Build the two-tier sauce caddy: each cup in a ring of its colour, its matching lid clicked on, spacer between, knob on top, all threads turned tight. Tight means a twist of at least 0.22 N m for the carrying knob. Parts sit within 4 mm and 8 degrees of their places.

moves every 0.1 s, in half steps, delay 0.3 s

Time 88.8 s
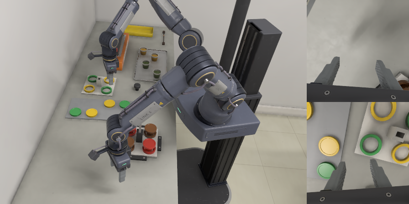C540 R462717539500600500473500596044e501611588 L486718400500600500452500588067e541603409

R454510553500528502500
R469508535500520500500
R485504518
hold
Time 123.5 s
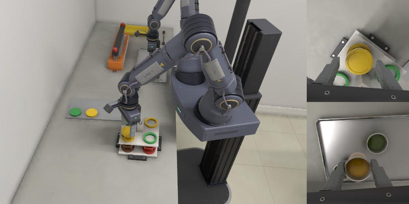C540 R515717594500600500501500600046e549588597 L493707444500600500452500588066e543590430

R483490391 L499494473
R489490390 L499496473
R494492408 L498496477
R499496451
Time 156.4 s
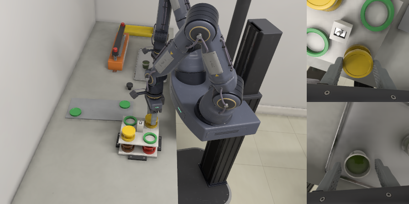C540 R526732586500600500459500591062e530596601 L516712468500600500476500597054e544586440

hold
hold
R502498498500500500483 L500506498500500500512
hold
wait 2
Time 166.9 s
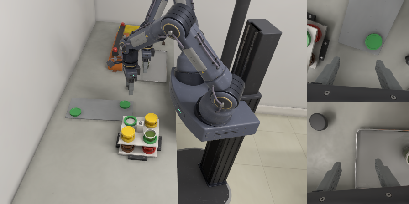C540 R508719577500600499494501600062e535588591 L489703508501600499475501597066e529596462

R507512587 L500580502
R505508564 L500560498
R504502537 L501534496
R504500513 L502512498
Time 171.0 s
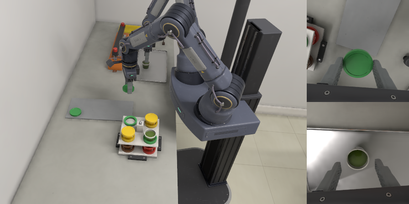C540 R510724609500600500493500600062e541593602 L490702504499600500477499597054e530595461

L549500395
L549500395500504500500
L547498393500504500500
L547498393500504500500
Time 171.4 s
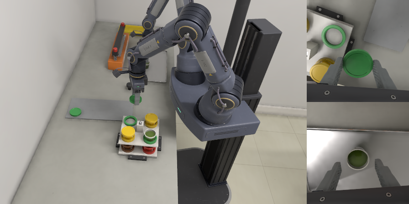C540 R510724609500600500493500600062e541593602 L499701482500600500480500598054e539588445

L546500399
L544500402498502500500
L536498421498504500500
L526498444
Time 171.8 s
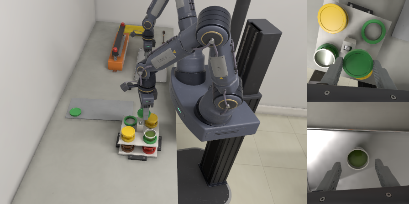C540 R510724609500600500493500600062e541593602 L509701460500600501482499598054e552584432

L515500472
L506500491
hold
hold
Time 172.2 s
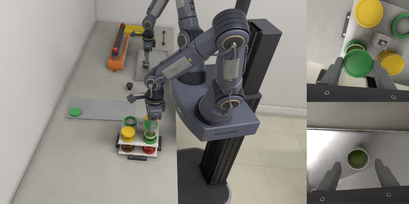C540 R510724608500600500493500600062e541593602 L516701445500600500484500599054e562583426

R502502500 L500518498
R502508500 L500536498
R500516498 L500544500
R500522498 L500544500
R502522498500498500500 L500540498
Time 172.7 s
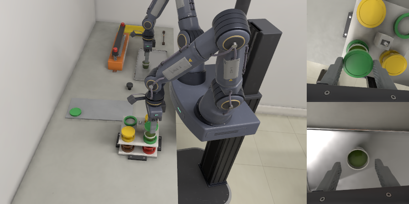C540 R510724609500600500493500600062e540593602 L516702445500600500484500599054e561583425

R502522500 L502532498
R502520500 L502520500
R502518498 L502520500
R500512498 L500514500
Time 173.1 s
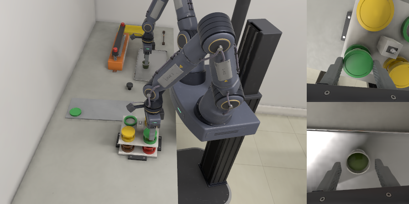C540 R510728608500600500493500600062e537596605 L515712445500600500484500599054e552587426

R498510498 L500506500
L500504500
hold
hold
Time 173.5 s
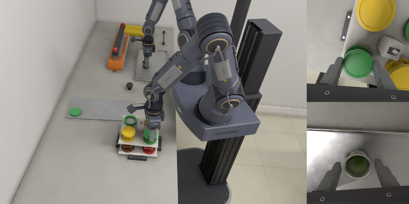C540 R510732609500600500492500600062e534599606 L516713445500600500484500599054e551587426

R502498500
R502498500500500500483 L500504500502500500512
hold
hold
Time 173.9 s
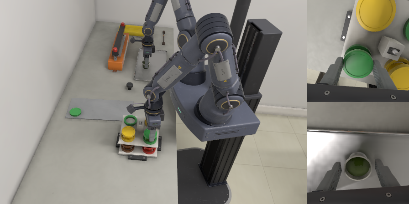C540 R510733608500600500493500600062e533600607 L516713445500600500484500599054e551587426

hold
hold
hold
R502496498 L502498498
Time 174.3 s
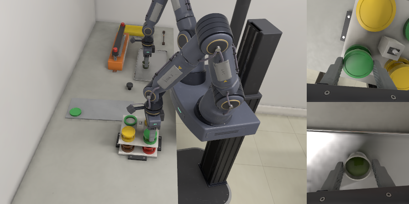C540 R510733609500600500493500600048e534600607 L515713445500600500484500599060e551587426

R503478496 L502494498
R500462486 L502490498
R496460455 L502486498
R492466417 L502482498
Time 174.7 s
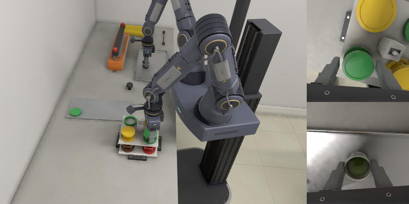C540 R510732608500600500493500600047e534600607 L515713445500600500484500599066e551587426

R491474399e483476458 L503478496500502500500
R493480393e479482460 L505476493
R492484395e474488461 L511478486500506500500
R491484393 L516478476500508500500
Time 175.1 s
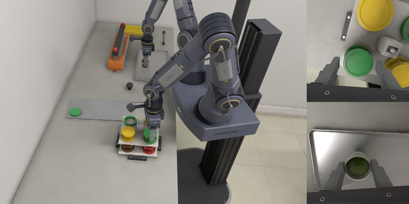C540 R508725597500600500492500600047e535593600 L515710444500600500484500599066e553586426

R490484395 L517482471500510500500
R490484395 L520488469500512500500
R491484393 L520490467500512500500
R491484393 L520490467500512500500
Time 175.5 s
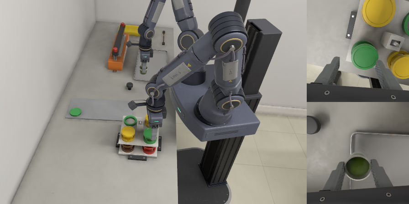C540 R506721574500600500492500600047e530590591 L517705441500600500489500599066e560584424

R491484391 L520490467500512500500
R491484393 L520490467500512500500
R490484395e461510459 L520490467498512500500
R490484395 L520490467498512500500
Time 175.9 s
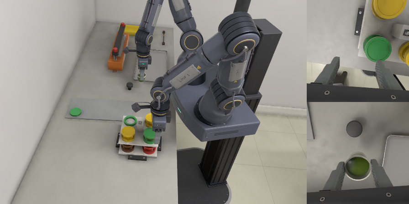C540 R503718552500600500492500600047e523589582 L521703434500600501498499600066e567583422

R490482395 L520490467500512500500
R491482393 L522490465500512500500
R490484395 L520488467500512500500
R490484397 L520488469500510500500
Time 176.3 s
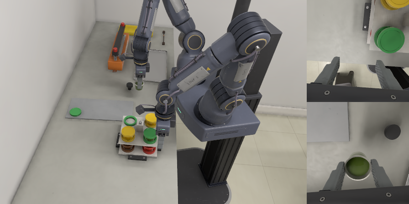C540 R501715529500600500493500600047e515591572 L525701427500600500507500600066e574582421

R490482395 L520490467500510500500
R490482395 L520490469500512500500
R490484395e474524439 L517490473500510500500
R490484397 L514492476498508500500
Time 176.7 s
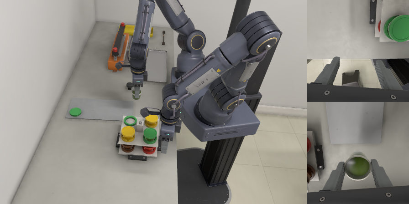C540 R498711506500600500493500600047e508593559 L529699419500600500515500599066e580581422

R489484399 L511494482498508500500
R491484403 L511494486500506500500
R493488426 L508494489500504500500
R495490450 L507496495
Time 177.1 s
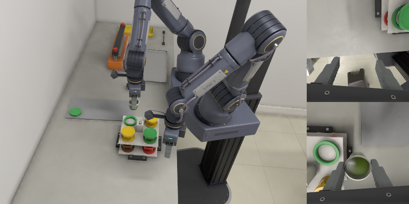C540 R496708483500600500493500600047e503598545 L532698414500600500522500597066e584581422

R498494475 L504498499
hold
L502498502
hold
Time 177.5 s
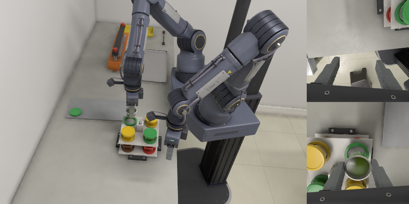C540 R494706469500600500493500600047e502602533 L534697411500600500525500597066e585580423

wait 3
R501498506 L501498504
hold
L501498504
hold
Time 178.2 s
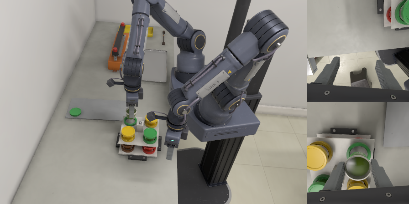C540 R494706468500600500493500600047e502602532 L534697411500600500525500597066e585580423

hold
R500518502
R498536502
R500542502498502500500
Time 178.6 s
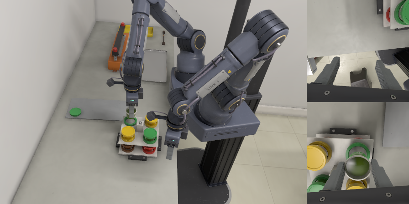C540 R494706469500600500493500600047e502602533 L534697412500600500525500597066e585580423

R500532502
R502520502500500500500
Re492510501
hold
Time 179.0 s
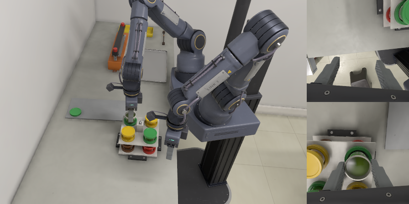C540 R494713469500600499493501600047e500605531 L533697411500600500525500597066e585580423

hold
hold
R502500502500500500519
hold
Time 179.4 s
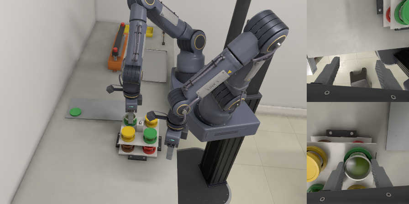C540 R494714469500600500493500600047e499607530 L534697412500600500525500597066e585580423

hold
hold
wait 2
R502490502
R500474502
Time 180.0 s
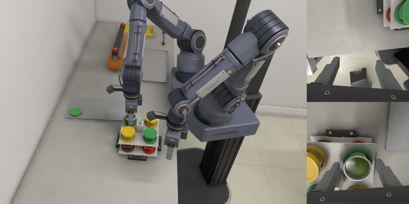C540 R494714469500600500493500600066e499607530 L534697412500600500525500597066e585580423

R486464510
R460466521
R436484531
R418508536
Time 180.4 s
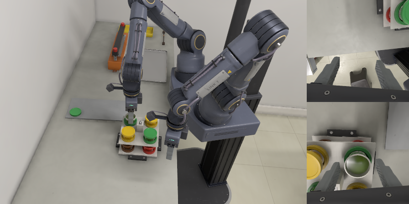C540 R493711469500600500493500600066e499606531 L534697411500600500525500597066e585580423

R414526540
R411532541
R414532540
R411532541
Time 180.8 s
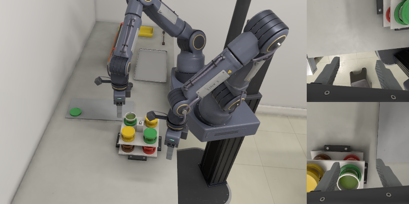C540 R479710475500600500493500600066e497606537 L534697412500600500525500597066e585580423

R414532540e466548522
R414532538
R412532539
R414532540
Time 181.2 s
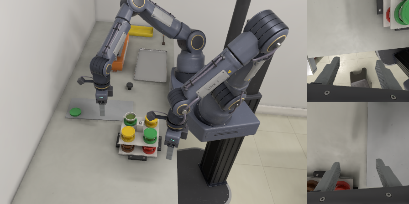C540 R460717484500600500493500600066e491614542 L533697412500600500525500597066e586580423

R413532542
R416530538
R425526533
R447520525
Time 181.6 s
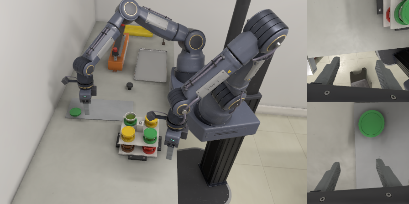C540 R441724492501600500493500600066e484625545 L534697412500600500525500597066e585580423

R469512515
R489502506
R498498502
hold
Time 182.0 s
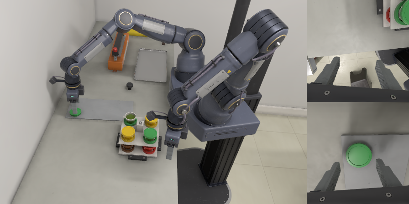C540 R427730498501600500493500600066e480636545 L533697412500600500525500597066e585580423

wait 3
R502498500
hold
hold
R502514500
R502530500
R502538500
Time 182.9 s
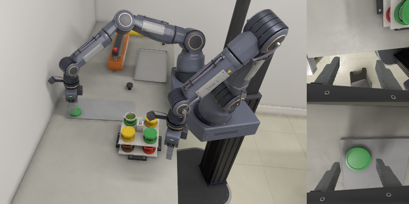C540 R426730498500600500493500600066e480638544 L533697412500600500525500597066e585580423

R502532500
R504520503
hold
R502498502
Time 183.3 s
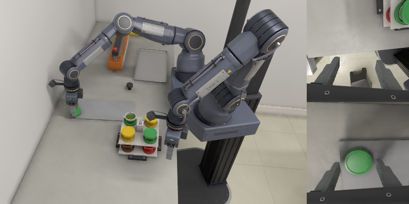C540 R426735498500600500493500600066e479641543 L533697412500600500525500597066e585580423

hold
R502498500500500500480
hold
hold
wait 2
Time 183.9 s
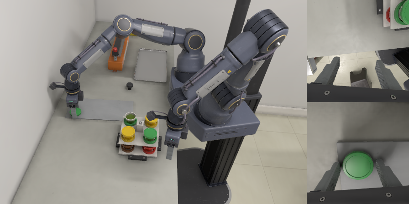C540 R426738498500600500493500600066e479642543 L534697412500600500525500597066e585580423

hold
R502494502
R502480500
R509462497
